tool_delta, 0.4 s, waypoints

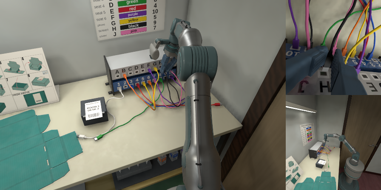R 100 587 860, -26 96 2, -91 -24 -34, 12. Base. Camera 724, -1 67 75, 100 2 0

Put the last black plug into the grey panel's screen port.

R491500501499503502494 B500500500
